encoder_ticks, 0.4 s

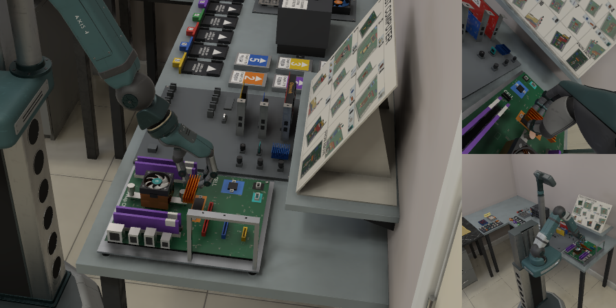R joints -89 39 113 -8 -3, 58 554 78, 3 -1 -100, -1 100 -1, 16, tips 15 31 124, 24 62 125, 6 62 125. Torso joints 624. Base. Camera 1220 800 1040, -79 -12 -60, -16 99 2
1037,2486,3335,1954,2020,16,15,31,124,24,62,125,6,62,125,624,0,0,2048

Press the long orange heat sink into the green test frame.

1036,2560,3295,1916,2010,1,18,55,115,22,49,121,6,49,120,624,0,0,2048
